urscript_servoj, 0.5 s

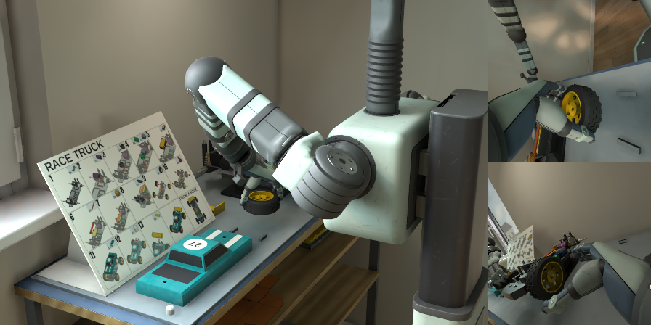R joints 149 105 2 67 -19 -79 -28, 374 -470 88, 4 98 -17, 98 -1 17, 81, tips 12 -16 100, 17 96 100, 3 95 102, -11 96 99. L joints 123 -5 44 98 -6 -25 -103, 387 -137 84, 21 -16 -96, 63 78 1, 81, tips 13 8 104, 18 -88 104, 3 -86 105, -10 -84 102. Torso joints 676. Base. Camera -377 1283 772, 46 -82 -35, -87 -49 -1
servoj([2.5985, 1.8366, 0.0359, 1.1700, -0.3279, -1.3704, -0.4816]) # right
rq_move(0) # right
set_thumb([0.012, -0.016, 0.100]) # right
set_index([0.017, 0.096, 0.100]) # right
set_middle([0.003, 0.095, 0.102]) # right
set_ring([-0.011, 0.096, 0.099]) # right
servoj([2.1408, -0.0786, 0.7624, 1.7057, -0.1046, -0.4363, -1.7992]) # left
rq_move(0) # left
set_thumb([0.013, 0.008, 0.104]) # left
set_index([0.018, -0.088, 0.104]) # left
set_middle([0.003, -0.086, 0.105]) # left
set_ring([-0.010, -0.084, 0.102]) # left
set_torso([0.676])
set_base([0.000, 0.000, 0.0000])

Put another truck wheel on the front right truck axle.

servoj([2.6086, 1.8387, 0.0252, 1.1662, -0.3241, -1.3720, -0.4877]) # right
set_middle([0.003, 0.096, 0.102]) # right
servoj([2.1600, -0.0333, 0.8428, 1.6784, -0.0391, -0.5199, -1.6397]) # left
rq_move(41) # left
set_thumb([0.013, -0.018, 0.106]) # left
set_index([0.017, -0.074, 0.107]) # left
set_middle([0.003, -0.075, 0.105]) # left
set_torso([0.678])
set_base([0.000, 0.000, -0.0002])
